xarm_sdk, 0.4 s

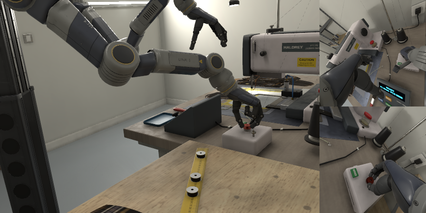R 684 -136 878, 1 0 -100, 99 -10 1, 17, tips 15 31 124, 24 64 125, 6 62 125, -10 43 56, -22 42 51. L 601 24 1133, 0 0 -100, -100 0 0, 96, tips 15 12 123, 21 -106 124, 4 -106 125, -13 -107 122, -28 -104 102. Camera 368 -1026 1226, 4 96 -28, 99 -6 -9
right.set_servo_cartesian([684.5, -136.0, 878.3, 179.4, -0.1, 84.0])
right.set_gripper_position(150)
right.move_thumb(15.1, 31.0, 124.0)
right.move_index(23.8, 63.8, 125.1)
right.move_middle(5.8, 62.0, 125.1)
right.move_ring(-10.0, 43.2, 55.7)
right.move_little(-22.0, 42.2, 50.7)
left.set_servo_cartesian([600.7, 23.6, 1132.7, 179.9, 0.1, -90.0])
left.set_gripper_position(850)
left.move_thumb(15.0, 12.0, 123.1)
left.move_index(21.1, -105.7, 124.2)
left.move_middle(4.0, -106.2, 125.3)
left.move_ring(-12.6, -106.9, 121.5)
left.move_little(-28.2, -104.4, 102.2)

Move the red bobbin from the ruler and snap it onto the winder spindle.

right.set_servo_cartesian([683.9, -136.5, 870.9, 179.5, -0.1, 84.0])
right.set_gripper_position(16)
right.move_thumb(17.7, 54.5, 115.5)
right.move_index(21.9, 51.4, 121.3)
right.move_middle(5.5, 49.8, 120.2)
right.move_ring(-10.2, 43.5, 55.6)
right.move_little(-21.6, 42.2, 50.7)
left.set_servo_cartesian([600.6, 23.5, 1132.8, 179.9, 0.1, -90.0])
